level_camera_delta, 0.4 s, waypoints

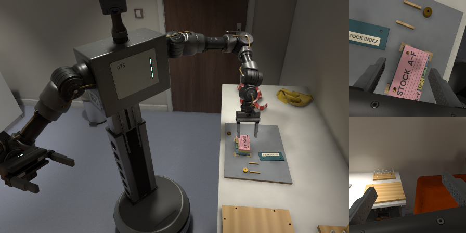R -349 474 414, 93 7 -36, -33 -27 -91, 110. L 310 823 915, -2 90 -43, -100 0 4, 73. Base. Camera 1778, -4 60 80, 100 7 0

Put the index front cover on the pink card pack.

R500500500 L550483470503423501500
